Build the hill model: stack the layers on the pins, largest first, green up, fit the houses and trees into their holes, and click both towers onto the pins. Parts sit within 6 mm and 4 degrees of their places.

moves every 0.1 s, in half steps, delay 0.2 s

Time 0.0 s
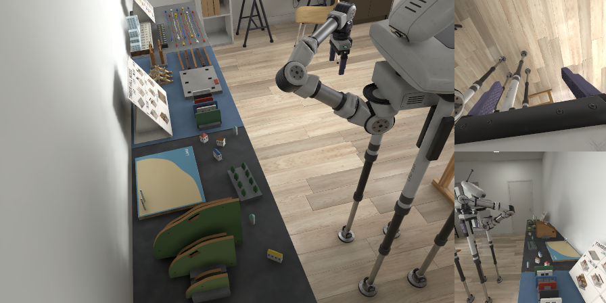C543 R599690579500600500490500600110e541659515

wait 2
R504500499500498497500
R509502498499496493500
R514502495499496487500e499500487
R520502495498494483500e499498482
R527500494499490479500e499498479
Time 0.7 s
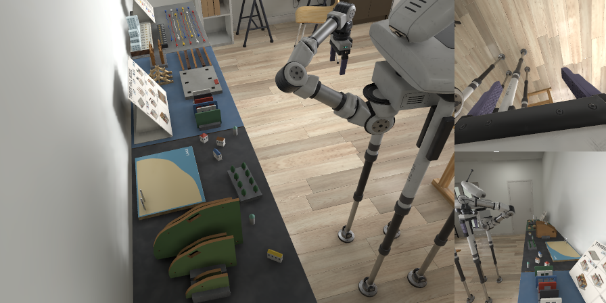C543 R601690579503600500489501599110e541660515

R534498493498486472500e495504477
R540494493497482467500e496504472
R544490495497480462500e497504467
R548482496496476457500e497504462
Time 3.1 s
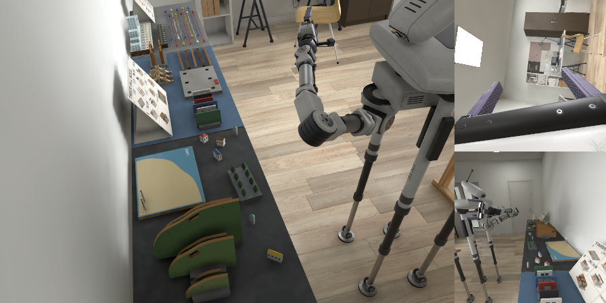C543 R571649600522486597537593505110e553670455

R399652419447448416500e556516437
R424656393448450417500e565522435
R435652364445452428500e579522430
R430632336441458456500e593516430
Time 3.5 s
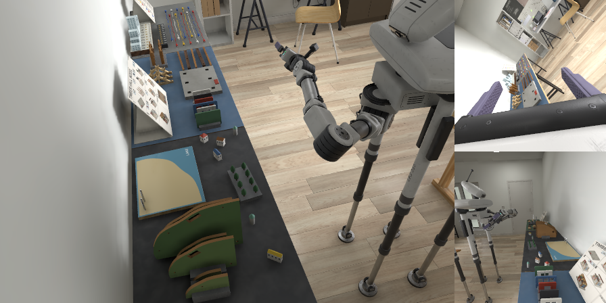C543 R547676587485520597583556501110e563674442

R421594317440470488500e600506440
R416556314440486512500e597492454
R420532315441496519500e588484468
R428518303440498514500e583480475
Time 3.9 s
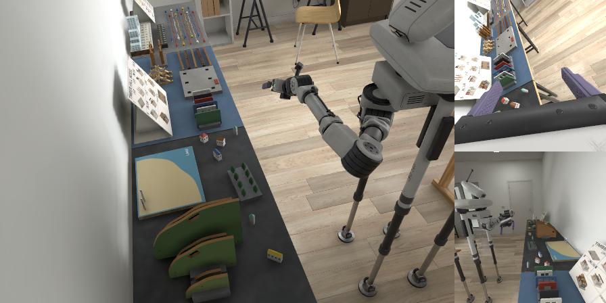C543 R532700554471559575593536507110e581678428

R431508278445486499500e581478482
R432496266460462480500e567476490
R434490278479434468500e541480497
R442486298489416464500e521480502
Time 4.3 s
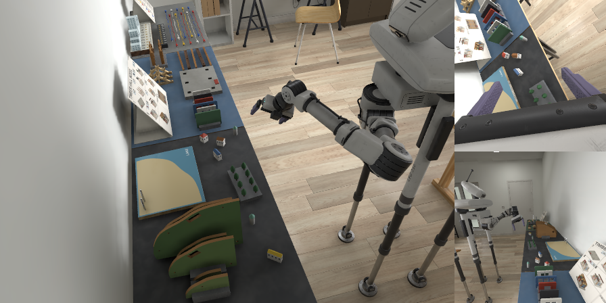C543 R518704513465581546591541498110e599676422

R458486313494410464500e510480505
R475484322497410467500e507482505
R490486333498414469500e507484505
R504486344498418472500e507486505
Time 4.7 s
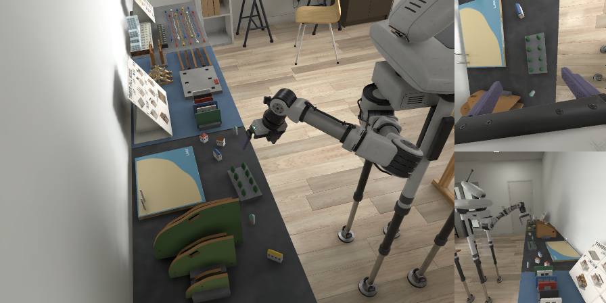C543 R508701473469592522586518547110e605673422

R514484356498422474500e507486505
R524484369498426477500e506488503
R530484382498432480500e506488503
R533486397497438481500e506490503
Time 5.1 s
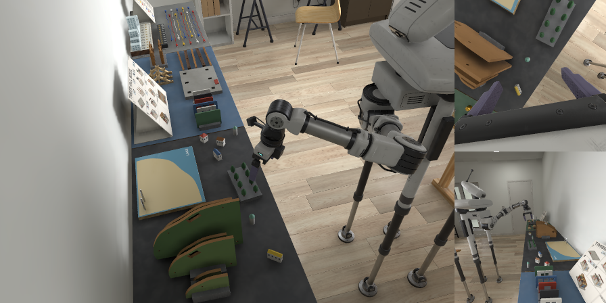C543 R510699443480598508550503586110e607671422

R536486410498444483500e503490503
R536486424499452484500e503492503
R534488436499458487500e504496502
R529490449498466489500
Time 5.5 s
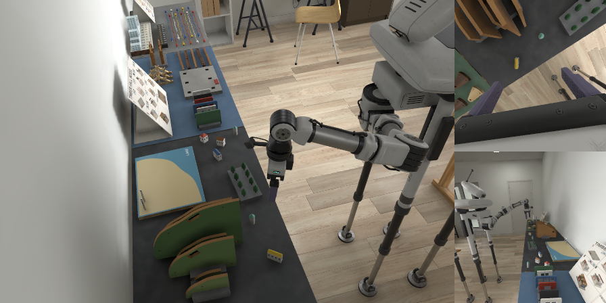C543 R518696423491600502511499599110e608669423

R526492460498472491500
R520494471499478493500
R514496479499484496500
R506498489500492497500
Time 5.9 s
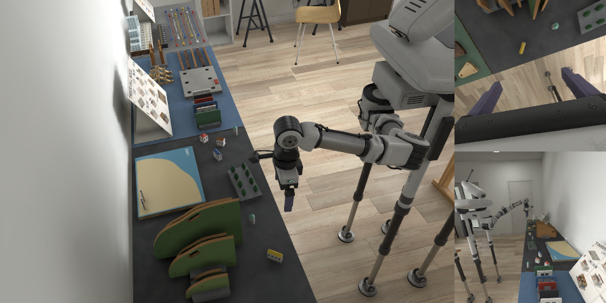C543 R523694413498600500488499599110e609668423

hold
hold
hold
B505499500
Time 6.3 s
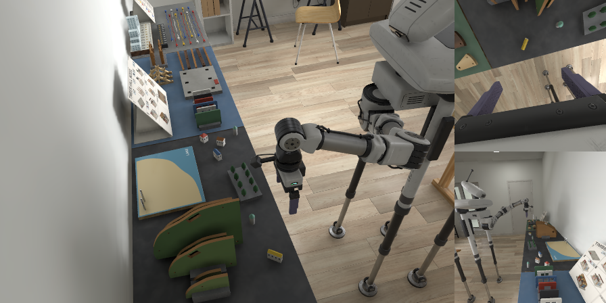C543 R525694411500600501483499598110e609667423

B516496500
B530491500
B544487500
B554484500
B561483500
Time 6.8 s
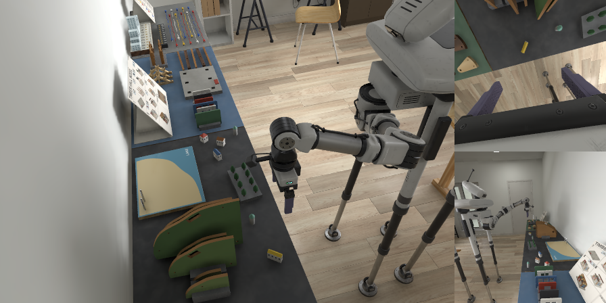C543 R519693412499600501483499598110e603667424

B562482500
B559483500
B552485500
B542488500
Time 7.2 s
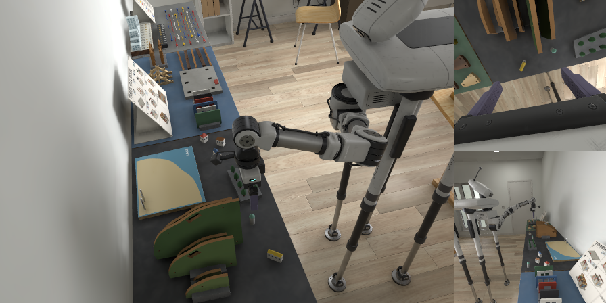C543 R495694416500600501483499599110e579667429

B529492500
B514496500
hold
hold
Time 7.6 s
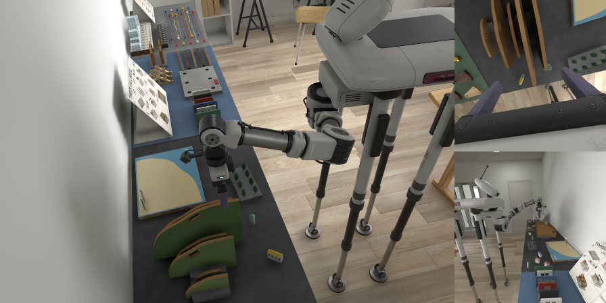C543 R476694420500600500483500598110e561667432

hold
hold
hold
hold
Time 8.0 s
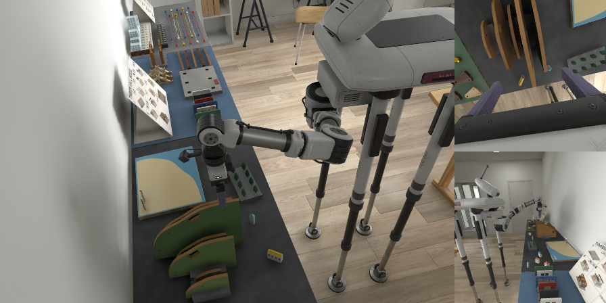C543 R476694420500600501483499598110e560667432

R475508493500500500460
R445518488500500500460
R421528483500500500460
R412530481e410508520
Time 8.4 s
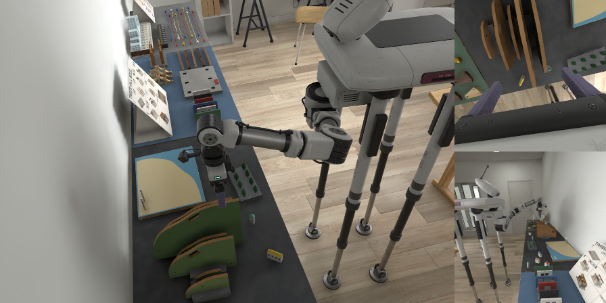C543 R475694419500600501483499598110e559668432

R406530478497500500460
R405530479497500500460
R412536481499500501467
R424540483
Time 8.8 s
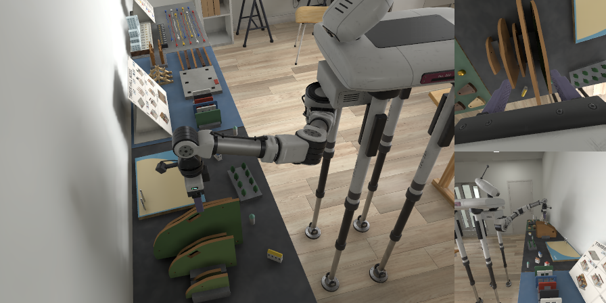C543 R457700416500600501483499598067e541670436

R451542488
R475542493
R493528495
hold
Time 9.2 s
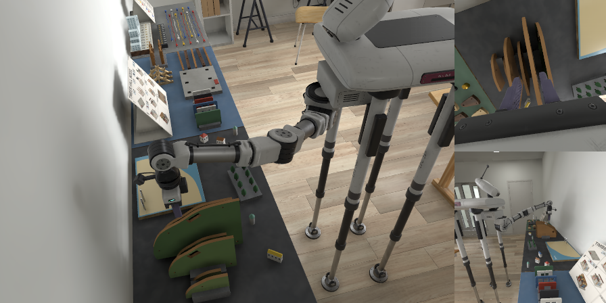C543 R442707413500600501483499598034e523675443

hold
hold
hold
R503520506500502500500
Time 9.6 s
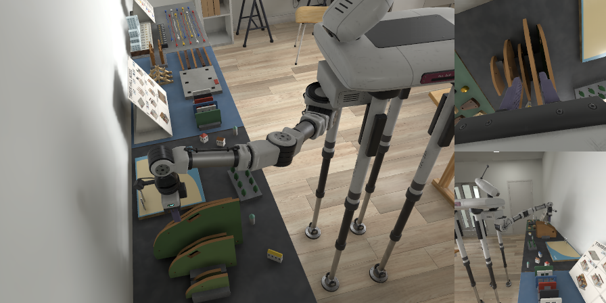C543 R442711412500600501483499598034e524677442

R507540513499504501500e528510477
R507556510
R504558504500502500500
R501562501
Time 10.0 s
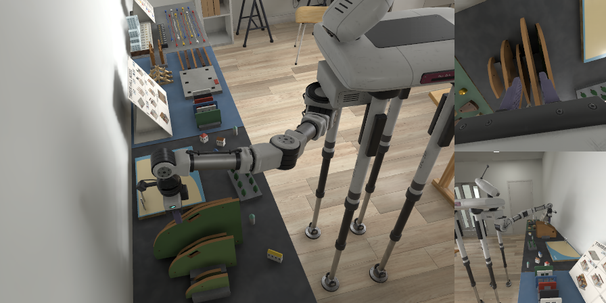C543 R442716414499600500484500599034e526678440

R499562501
R500556500
R500546500
R500530500
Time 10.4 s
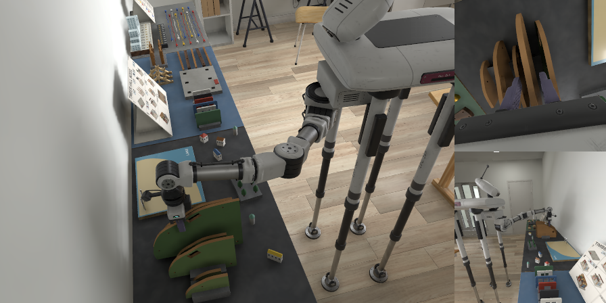C543 R442728414500600500485500599034e529684437

hold
hold
R500498500500500500466
hold
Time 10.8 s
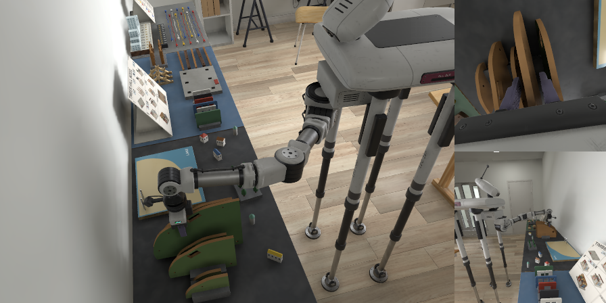C543 R442733414499600500485500599034e530688436

hold
hold
hold
hold
hold
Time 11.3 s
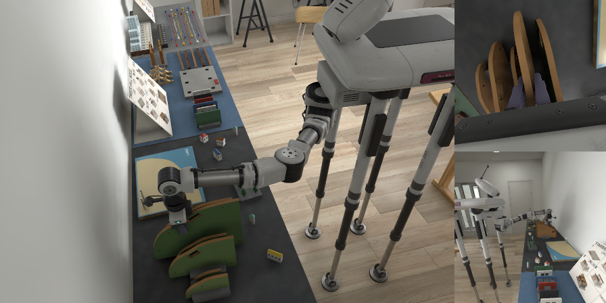C543 R442733414500600500485500599010e530688436

hold
R500496500
R500468500e500478506
R500434500e492462512
R500402500e488448522
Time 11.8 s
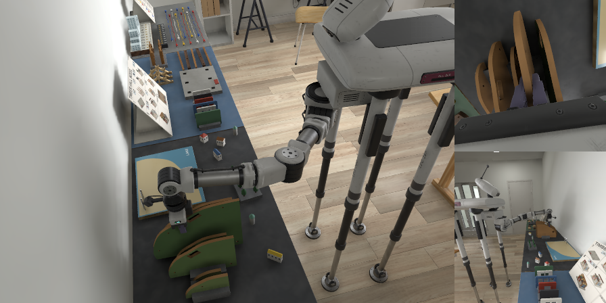C543 R442733414499600500485500599010e530688436

R501388501497502500500e482446525
R498382507496504504500e493442525
R498384515491508508500e502442520
R496392525482514513500e522444509
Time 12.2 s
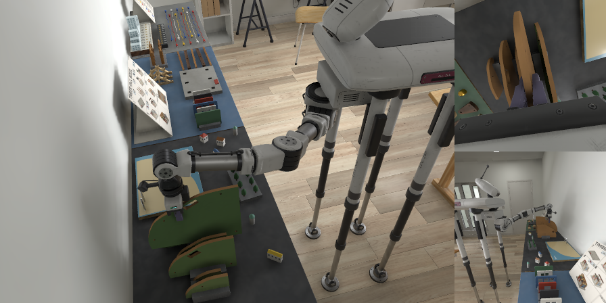C543 R442713414499600499485500599010e528679439

R494402532478520517500e540450502
R494418538475522520500e547456495
R494430538476524522500e546464493
R493440539476524522500e546478491
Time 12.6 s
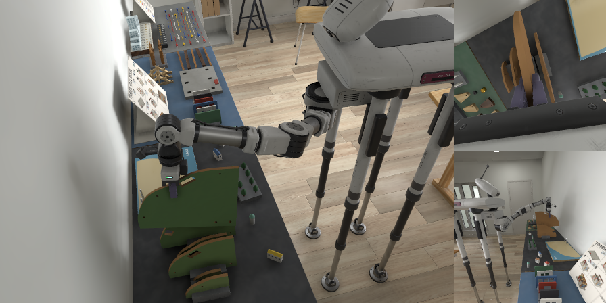C543 R441692420487598488496512599010e532668441

R491450541477524519500e536496489
R490460545477522519500e525508485
R488470549474522519500e519522482
R487480550474522519500e518520484
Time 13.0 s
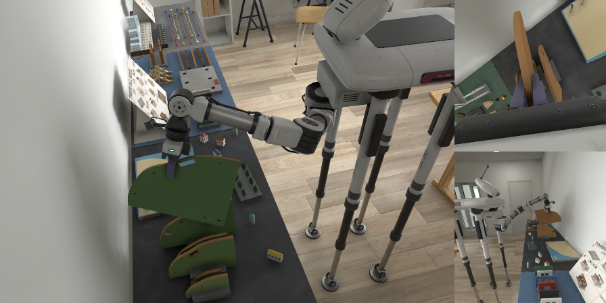C543 R440681428470592475509529595010e541663439

R485490555472524517500e517510489
R483502559473524514500e513512491
R482514563471524513500e499530487
R479526568471524513500e492534488
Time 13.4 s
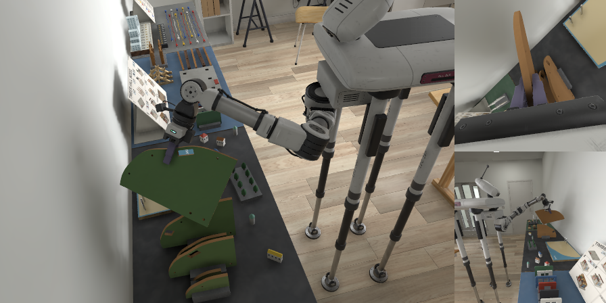C543 R437678439453581464518548586010e544666436

R476538571471522513500
R476550574470522511500
R473560577468522510500
R473568580468522510500e473512506
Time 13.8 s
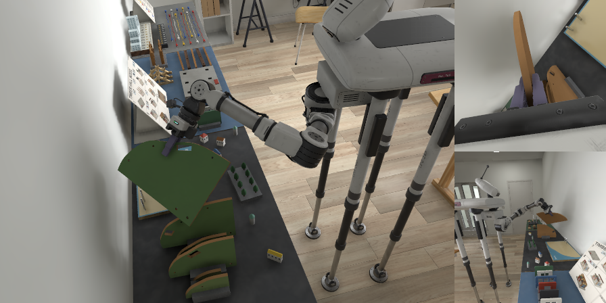C543 R433683452440568457525567570010e544671434

R471570581468522510500e467510509
R473572582468522513500e460512512
R470574582470522514500e453522514
R471574581471522516500e448526518
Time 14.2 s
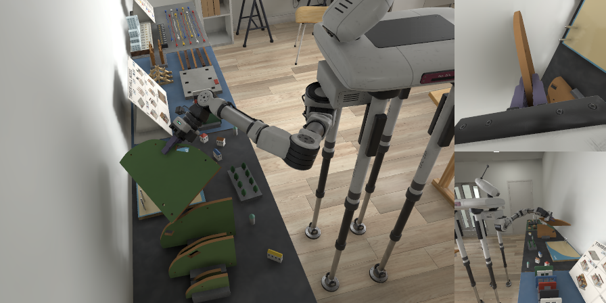C543 R427697468428552454528582549010e539674435

R471574581472522517500e444530522
R471574581472522520500e439534526
R471576581475522523500
R473576580478524523500
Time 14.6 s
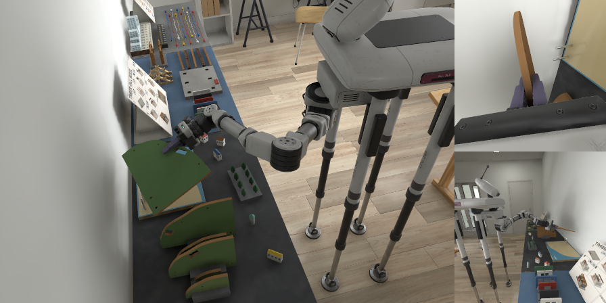C543 R421712485416534457524593527010e528679439

R473574577478524523500
R474570573479522525500e443556539
R476568568481518523500e447552537
R484560550485514516500e459546535
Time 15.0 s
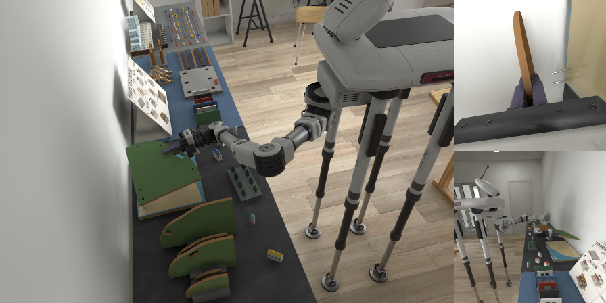C543 R415728501406513468511599509010e516690444

R490550531493510510500e475538520
R497530511496504504500
R500510503
hold
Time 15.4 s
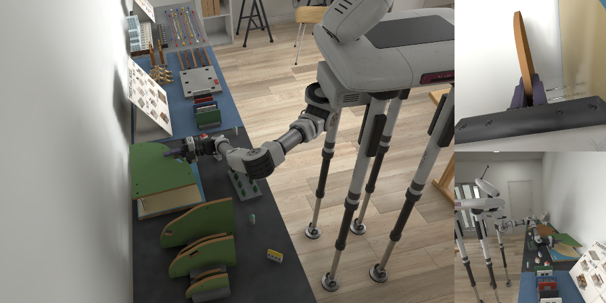C543 R412739510403501476500600501010e508700451

R500498500
hold
hold
hold
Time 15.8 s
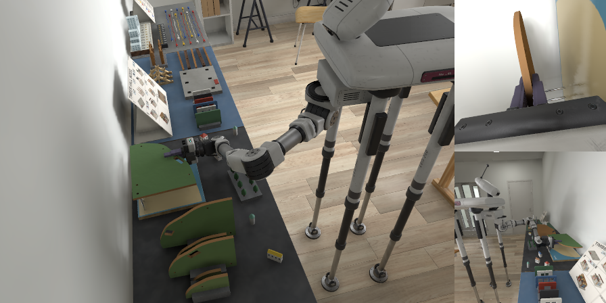C543 R412740510403501476501600500010e507701451

R499496499499500501500
hold
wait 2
R507512502503502500500
R513524505504502499500
